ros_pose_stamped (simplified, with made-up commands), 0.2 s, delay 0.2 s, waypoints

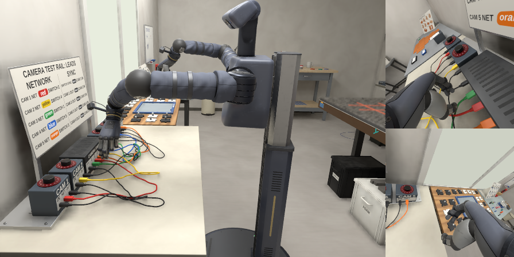R 495 -360 304, 4 6 -100, 82 -58 0, 33, tips 15 23 124, 24 71 125, 6 71 125, -10 40 66, -21 39 60. L 581 213 90, 7 1 -100, 17 -99 0, 23, tips 15 -28 124, 23 -66 125, 6 -66 125, -10 -40 66, -21 -39 59. Base. Camera 72 1193 544, 15 -94 -31, -99 -16 1
right_pose: {position: {x: 0.4947, y: -0.3605, z: 0.3037}, orientation: {x: -0.888, y: -0.458, z: -0.031, w: 0.017}}
right_gripper: {position: 0.0332}
right_thumb: {thumb_x: 0.0147, thumb_y: 0.0227, thumb_z: 0.1242}
right_index: {index_x: 0.0241, index_y: 0.0706, index_z: 0.1251}
right_middle: {middle_x: 0.0059, middle_y: 0.0711, middle_z: 0.1248}
right_ring: {ring_x: -0.0099, ring_y: 0.0400, ring_z: 0.0660}
right_little: {little_x: -0.0212, little_y: 0.0389, little_z: 0.0597}
left_pose: {position: {x: 0.5814, y: 0.2131, z: 0.0903}, orientation: {x: -0.996, y: -0.083, z: -0.036, w: 0.002}}
left_gripper: {position: 0.0228}
left_thumb: {thumb_x: 0.0147, thumb_y: -0.0279, thumb_z: 0.1245}
left_index: {index_x: 0.0235, index_y: -0.0658, index_z: 0.1254}
left_middle: {middle_x: 0.0061, middle_y: -0.0657, middle_z: 0.1252}
left_ring: {ring_x: -0.0098, ring_y: -0.0402, ring_z: 0.0659}
left_little: {little_x: -0.0212, little_y: -0.0392, little_z: 0.0593}
base: {forward: 0.0000, left: 0.0000, turn_left: 0.000}

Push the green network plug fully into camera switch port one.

right_pose: {position: {x: 0.4947, y: -0.3604, z: 0.3037}, orientation: {x: -0.888, y: -0.458, z: -0.031, w: 0.017}}
right_gripper: {position: 0.0320}
right_thumb: {thumb_x: 0.0147, thumb_y: 0.0235, thumb_z: 0.1235}
right_index: {index_x: 0.0241, index_y: 0.0707, index_z: 0.1251}
right_middle: {middle_x: 0.0059, middle_y: 0.0710, middle_z: 0.1248}
right_ring: {ring_x: -0.0100, ring_y: 0.0400, ring_z: 0.0657}
right_little: {little_x: -0.0209, little_y: 0.0388, little_z: 0.0598}
left_pose: {position: {x: 0.6180, y: 0.2180, z: 0.0668}, orientation: {x: -0.996, y: -0.083, z: -0.036, w: 0.002}}
left_gripper: {position: 0.0209}
left_thumb: {thumb_x: 0.0147, thumb_y: -0.0289, thumb_z: 0.1244}
left_index: {index_x: 0.0233, index_y: -0.0651, index_z: 0.1245}
left_middle: {middle_x: 0.0061, middle_y: -0.0647, middle_z: 0.1252}
left_ring: {ring_x: -0.0099, ring_y: -0.0401, ring_z: 0.0656}
left_little: {little_x: -0.0210, little_y: -0.0396, little_z: 0.0584}
